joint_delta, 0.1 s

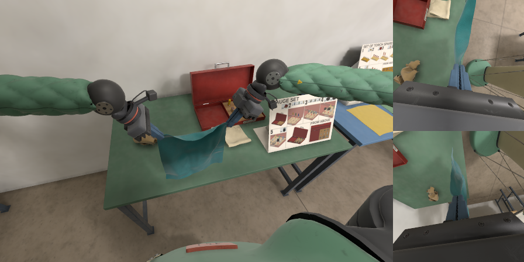R joints 74 77 -80 137 -81 64 -34, 515 -248 353, 0 49 -87, -100 0 0, 2. L joints 100 46 -107 137 87 -48 0, 515 13 357, 0 -49 -87, -100 0 -1, 2. Torso joints 887. Base. Head -14 49. Camera 136 -22 794, 64 -16 -76, -25 -97 0

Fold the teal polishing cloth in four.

R499505501500509499492499 L497500504502499499504499 T502 B500500500
